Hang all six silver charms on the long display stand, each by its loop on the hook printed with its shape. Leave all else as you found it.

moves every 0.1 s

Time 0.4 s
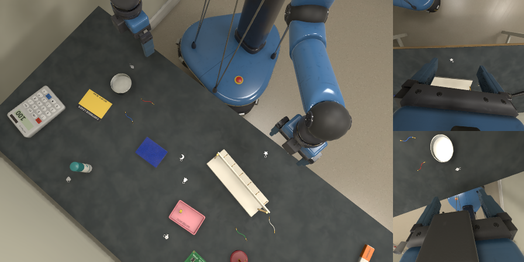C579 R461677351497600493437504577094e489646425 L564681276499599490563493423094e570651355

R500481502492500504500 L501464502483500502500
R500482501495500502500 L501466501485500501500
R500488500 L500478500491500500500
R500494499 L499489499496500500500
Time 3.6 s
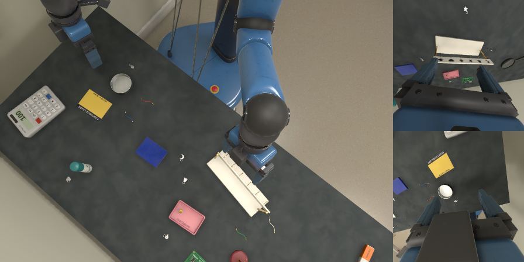C579 R427670338495599486437507577094e457646413 L530668262498596471563479426094e537653348

B507498500
B508498500
B509497500
B509497500
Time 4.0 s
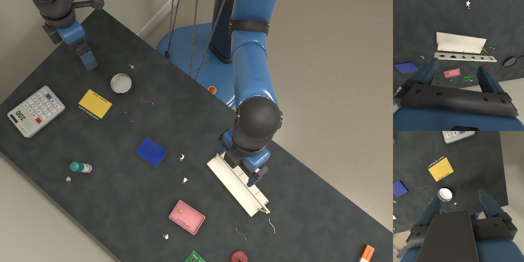C579 R424670337495599486437507577094e454646412 L526668261498596471563479426094e534653347

B510497500
B510497500
B510497500
B510497500
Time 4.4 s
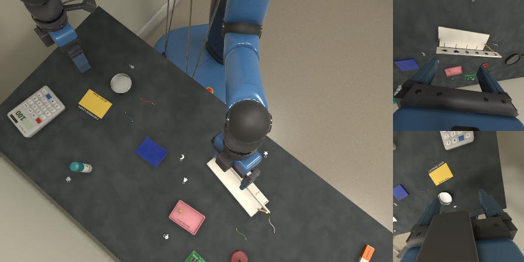C579 R420670335495599486437507577094e450646410 L523668259498596471563479426094e530653345

B510497500
B510497500
B510497500
B509497500
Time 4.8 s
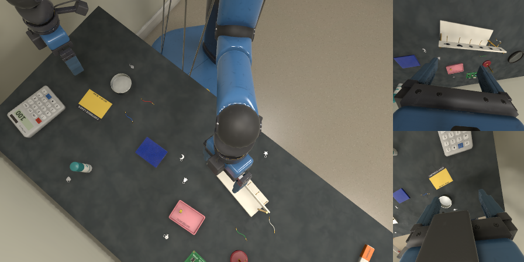C579 R415670333495599486437507577094e445646408 L518668257498596471563479426094e525653343

B509497500
B509497500
B509497500
B508498499
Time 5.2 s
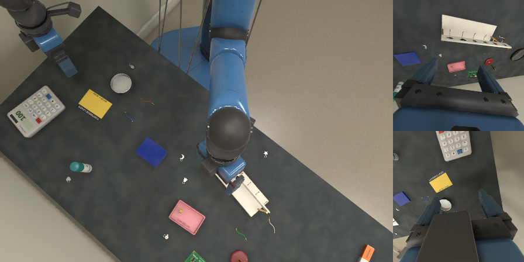C579 R411670332495599486437507577094e441646407 L514668256498596471563479426094e521653342

B508498499
B507498500
B506498500
B506498500
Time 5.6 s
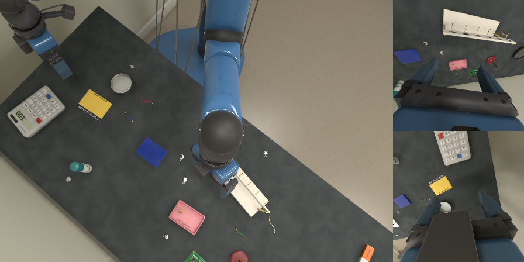C579 R408670331495599486437507577094e438646406 L511668255498596471563479425094e518653340

B505498500
B504499500
B503499500
B503499500
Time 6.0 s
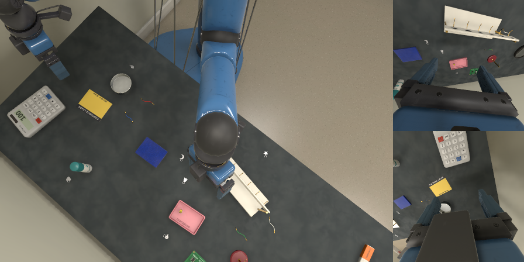C579 R406670330495599486437507577094e436646405 L509668254498596471563479425094e516653340

hold
hold
hold
hold
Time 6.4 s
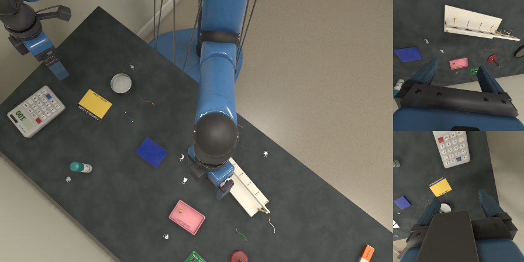C579 R406670330495599486437507577094e436646405 L509668254498596471563479425094e516653340

hold
hold
hold
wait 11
L503499502500493502460
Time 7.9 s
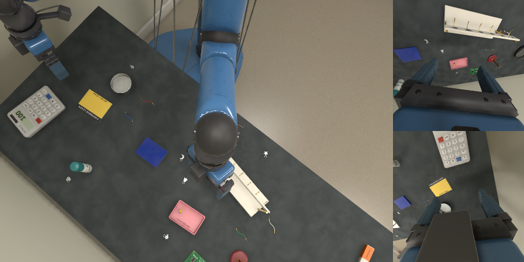C579 R406670330495599486437507577094e436646405 L509668254498596471563479425094e516653340

L508498504500485505460
L514497506500473508460
L519496508501463511460
L522497510501457513460
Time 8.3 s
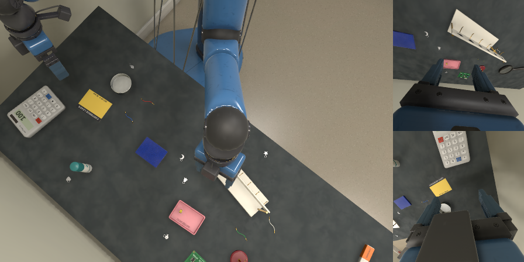C579 R406670330495599486437507577094e436646405 L515667256498596471589488456061e517653342

L524499510501455513463
L524501510501454513500
L523503510501453513500
L523505511502454513500
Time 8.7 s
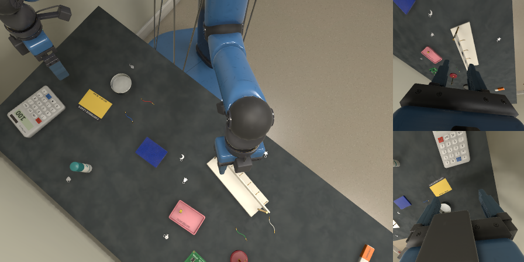C579 R406670330495599486437507577094e436646405 L525667261499596471596509525037e518653346

L523507511503454512500
L522508510504453512500
L522509509504453511500
L521511509503453510500
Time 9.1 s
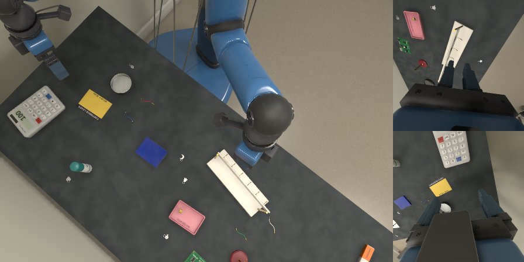C579 R406670330495599486437507577094e436646405 L534670265500597475560520577024e519654348

L520513509503453510500
L520514509503453510500
L519514509503453509500
L518516508504453508500
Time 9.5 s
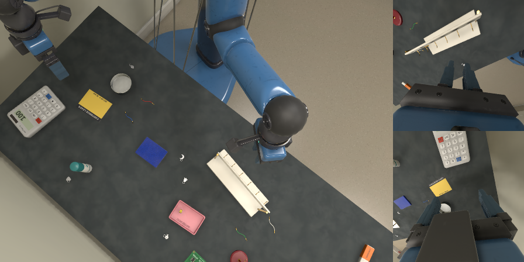C579 R406670330495599486437507577094e436646405 L544677270501598481481519596024e519654349

L517518507506452507500
L515519507506452507500
L513520506505452506500
L512521505505452505500
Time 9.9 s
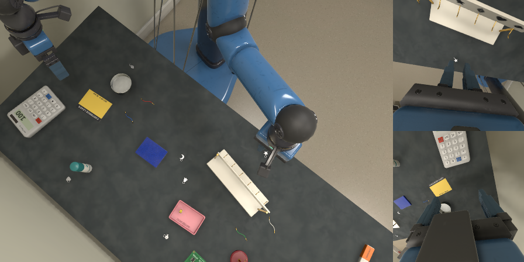C579 R406670330495599486437507577094e436646405 L551686273501600491419506558024e520654348

L510522505505453503500
L507520503504457502500
L504518502504463501500
L502513501503473501500
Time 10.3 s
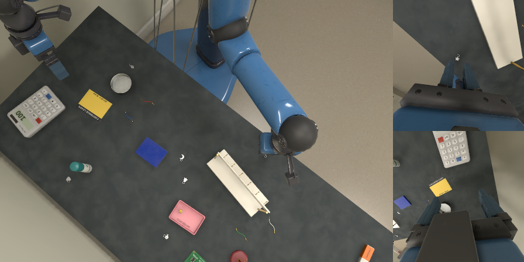C579 R406670330495599486437507577094e436646405 L554695274500600498400500496024e521653346

L501508500502484501500
L500503500501493500500
L500500501
hold
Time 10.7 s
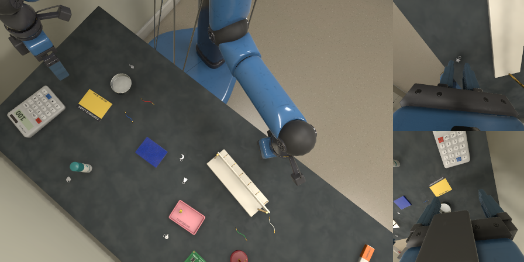C579 R406670330495599486437507577094e436646405 L554697274500600500402500481024e521653346

hold
L500500500
L500503500
L500505500
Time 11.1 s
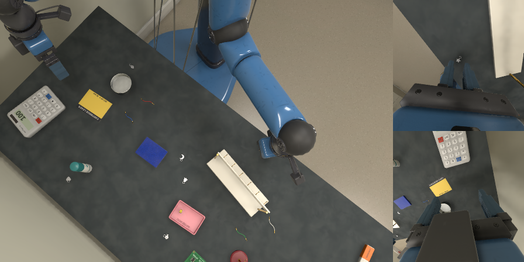C579 R406670330495599486437507577094e436646405 L554698275500600500402500482024e521653346

L500505500
L500505501
L500505501
L500505501
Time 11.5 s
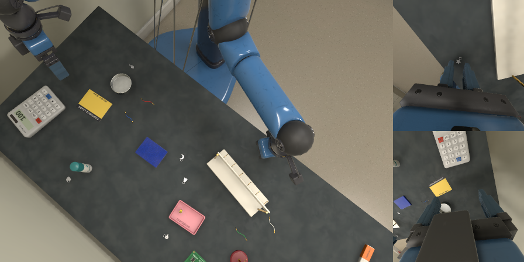C579 R406670330495599486437507577094e436646405 L554701275500600500402500482024e521653346

L500505500
L500505500
L500504500
L500504500
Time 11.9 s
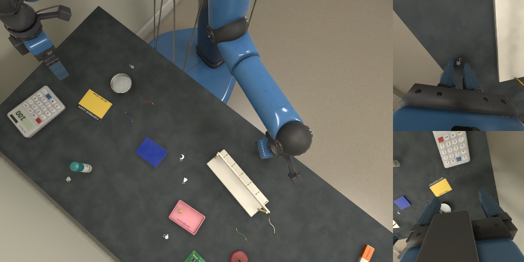C579 R406670330495599486437507577094e436646405 L554703275500600500402500482024e521653347

L500504500
L500504500
L500504500
L500504500
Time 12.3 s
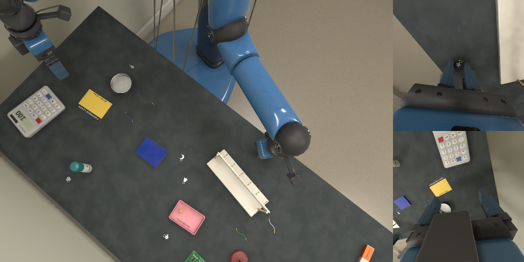C579 R406670330495599486437507577094e436646405 L554705275500600500402500482024e521653347

L500504500
L500505500
L500505500
L500500500
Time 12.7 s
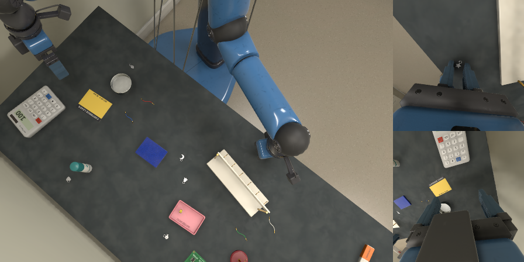C579 R406670330495599486437507577094e436646405 L554705275500600500402500482024e521653347

hold
hold
hold
hold
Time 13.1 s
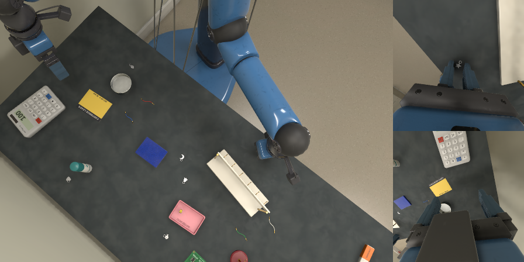C579 R406670330495599486437507577094e436646405 L554705275500600500402500482024e521653347

hold
hold
L500501500500500500486
hold
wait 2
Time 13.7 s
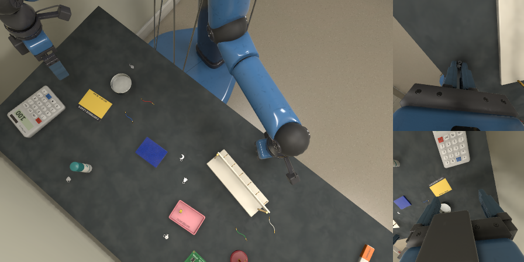C579 R406670330495599486437507577094e436646405 L554705275500600500402500482013e521653347

hold
L501501500500500500496
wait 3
L501498500
L501494500
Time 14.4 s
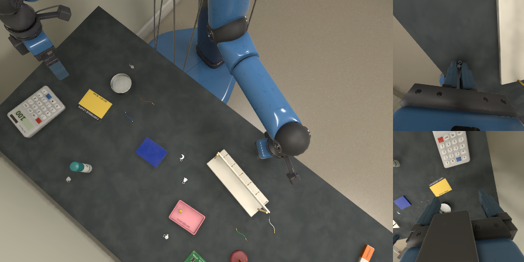C579 R406670330495599486437507577094e436646405 L554705275500600500402500482013e521653347

L500489500
L500488500
L500492500
hold
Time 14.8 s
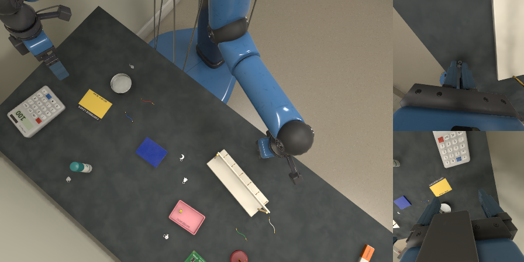C579 R406670330495599486437507577094e436646405 L554701275500600500402500482013e521653346

hold
hold
L500499500499501501500
L500497500498503502500
L500493500496506504500
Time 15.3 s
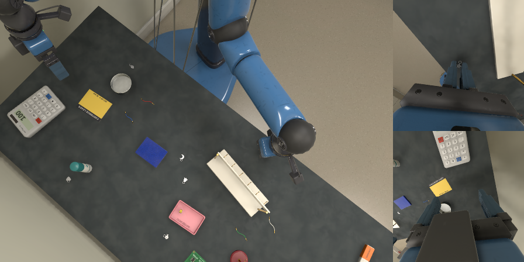C579 R406670330495599486437507577094e436646405 L554700275498600499401498484013e521653347

L499490499494508506500
L498490498492509508500
L499490498492510508500
L499490497492510507500
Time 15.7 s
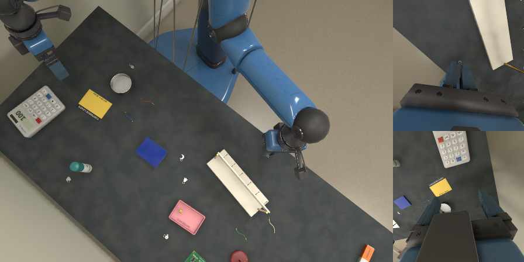C579 R406670330495599486437507577094e436646405 L554696274485598487401485501013e521653348

L498490496491510507500
L497490497491509507500
L497490497491509506500
L497491496491509506500
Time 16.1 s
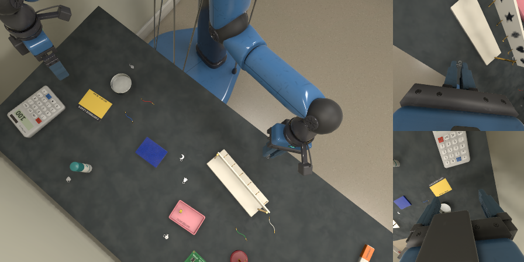C579 R406670330495599486437507577094e436646405 L553692272475594478404478516013e522654349

L497491496491509506500
L498491496490509505500
L497491496490508505500
L497491496490508505500
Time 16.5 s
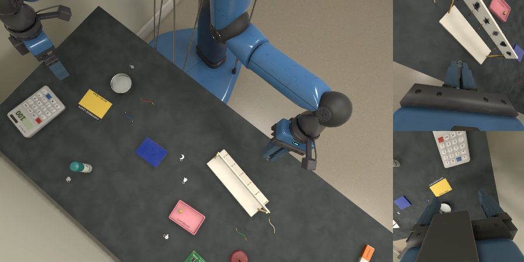C579 R406670330495599486437507577094e436646405 L551687270462587467410473534013e522653349

L497491496489508505500
L496491495489508505500
L496491495489508505500
L496491495488508504500
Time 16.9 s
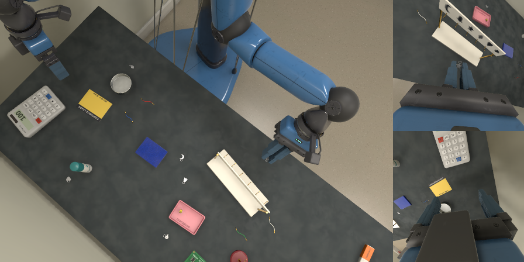C579 R406670330495599486437507577094e436646405 L549683268452577458417475550013e523653348

L496492495488508504500
L495492494488507504500
L495492494487507504500
L494493494486507504500
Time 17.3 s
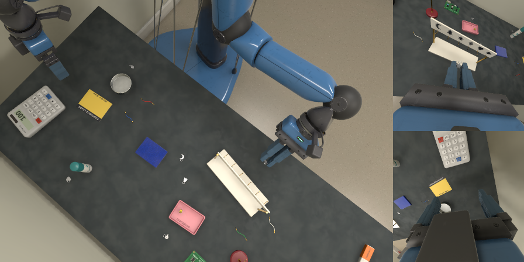C579 R406670330495599486437507577094e436646405 L547680265442565450425482563013e524653349

L494494493486507504500
L493495493486506503500
L493497493487505503500
L494499493488505503500
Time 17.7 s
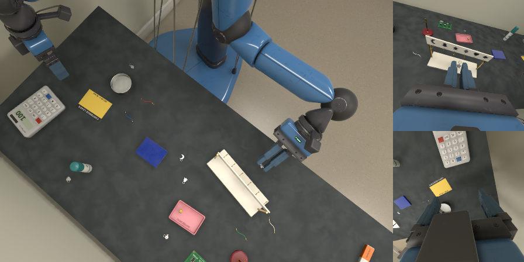C579 R406670330495599486437507577094e436646405 L544678262434551444432492573013e524653349

L495500494489504502500
L496502496492502502500
L497502498494502501500
L498501499
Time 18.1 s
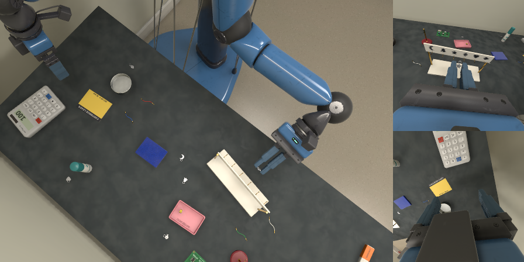C579 R406670330495599486437507577094e436646405 L543679260431543441435500576013e524653349

L499500500499500500500
hold
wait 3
L501499500
L502501497
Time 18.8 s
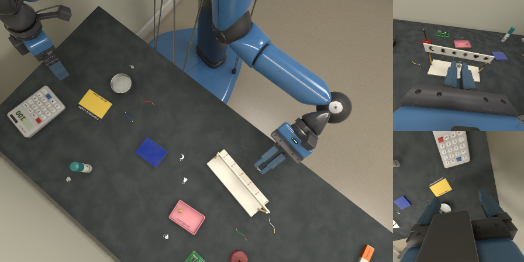C579 R406670330495599486437507577094e436646405 L543679260431543441435500576013e524653349

L501503493
L499506491
L498508490
L497507490
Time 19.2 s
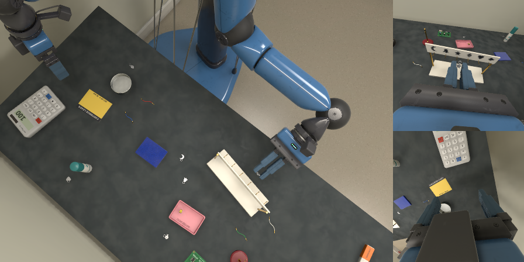C579 R406670330495599486437507577094e436646405 L542681257431542441435500576013e525653347

L496506492
L496505495
L498504497
L499502499
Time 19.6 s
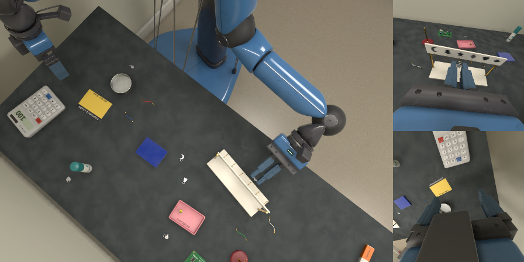C579 R406670330495599486437507577094e436646405 L541684254431543441435500576013e526653346

hold
hold
hold
L498501499
L497503498
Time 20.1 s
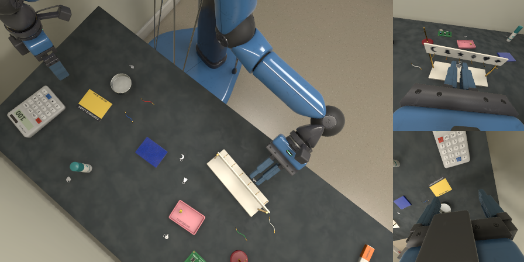C579 R406670330495599486437507577094e436646405 L540684253431543441435500576013e526653346

L497504498
L497504498
L497504498
L498503498
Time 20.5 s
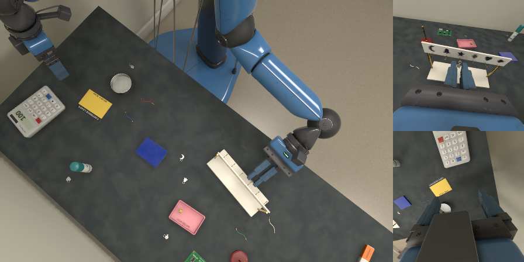C579 R406670330495599486437507577094e436646405 L539686252431543441435500576013e526653346

L498502498
L498502498
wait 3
L500499500500500500510
L500500500500500500508
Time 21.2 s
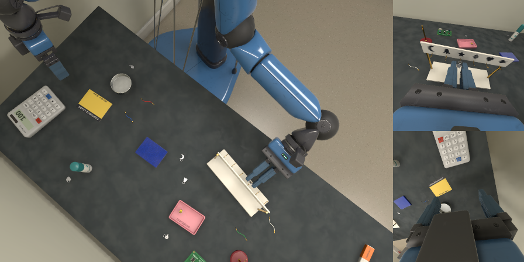C579 R406670330495599486437507577094e436646405 L539687252431543441435500576013e526653345

L500500500
hold
hold
hold
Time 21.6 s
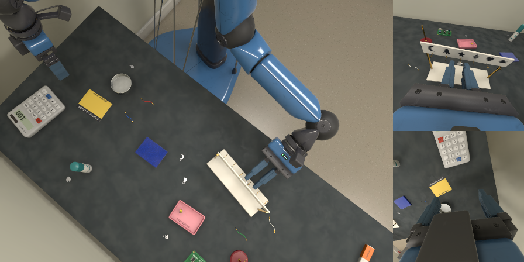C579 R406670330495599486437507577094e436646405 L539687252431543441435500576021e526653345

hold
hold
hold
hold
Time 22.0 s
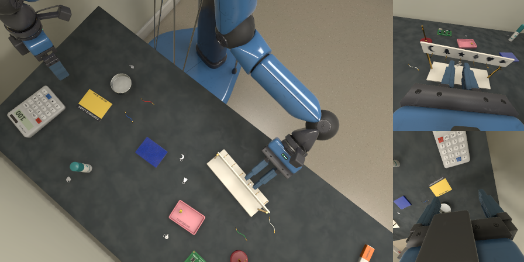C579 R406670330495599486437507577094e436646405 L539687252431543441435500576021e526653345

hold
L503495504
L506489507500500500503
L501477507503500497500
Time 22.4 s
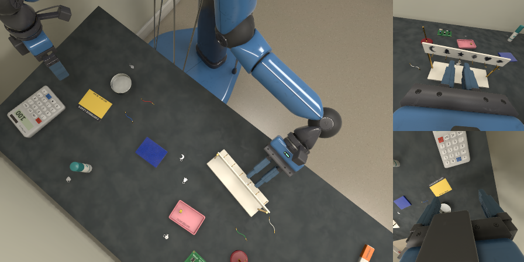C579 R406670330495599486437507577094e436646405 L540685253432543441435500576021e525653346

L491465507507500494500
L475460506512500488500
L461463504516499484500
L451478501518498482500
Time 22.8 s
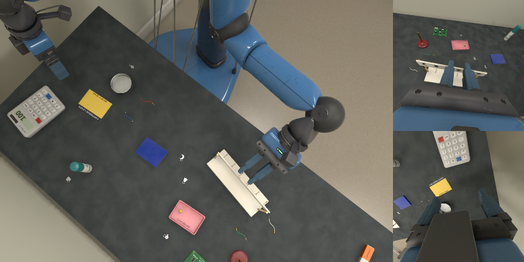C579 R406670330494599486437507577094e436646405 L530669256441564450434498575024e521654349

L447496499518498481500
L449517499518498481500
L454532499518497482500
L461542498518497481500
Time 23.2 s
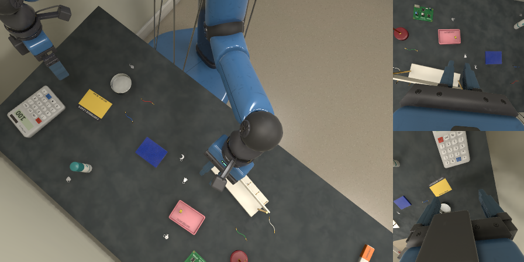C579 R406670330495599486437507577094e436646405 L510672255462587467431497572024e518653346

L468546499518498481500
L475545499516498482500
L482540499514498484500
L490528500510498488500
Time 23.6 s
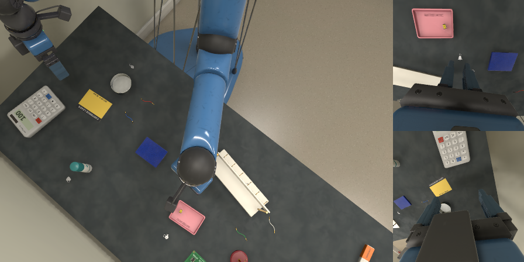C579 R406670330495599486437507577094e436646405 L496692254490599491427499569024e514652335

L496517501506499493500
L499507501503499497500
L500501500
hold
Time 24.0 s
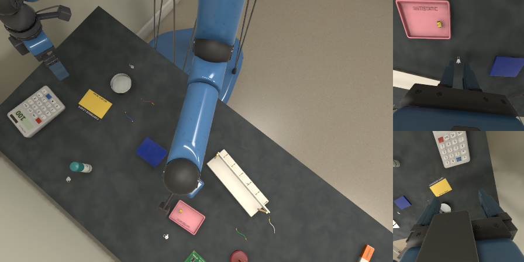C579 R406670330495599486437507577094e436646405 L494699254500600500426500567024e512651331

hold
L500507500
L500514500
L500514501500501500500
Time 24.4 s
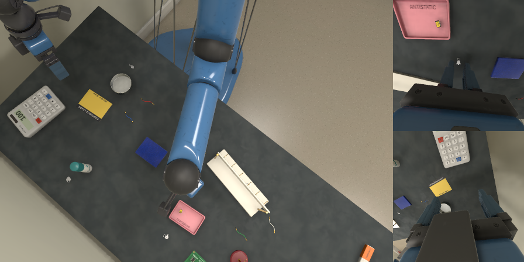C579 R406670330495599486437507577094e436646405 L494701254500600500426500567024e512651332

L500510501
L500507500
L500505500
hold
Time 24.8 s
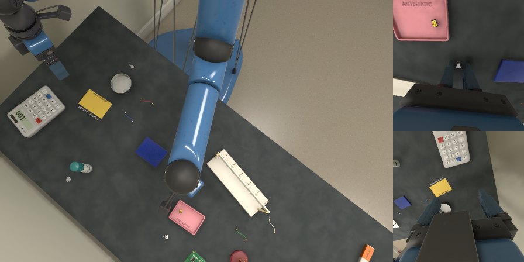C579 R406670330495599486437507577094e436646405 L494705254500600500426500568024e512651332

L500502500500500500486
hold
hold
hold
hold
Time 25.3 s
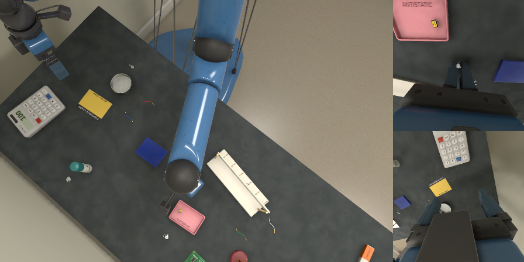C579 R406670330495599486437507577094e436646405 L494705254500600500426500568012e512651332

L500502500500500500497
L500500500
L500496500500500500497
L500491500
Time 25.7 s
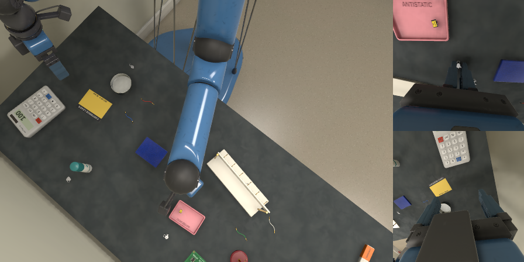C579 R406670330495599486437507577094e436646405 L494705254500600500426500568012e512651332

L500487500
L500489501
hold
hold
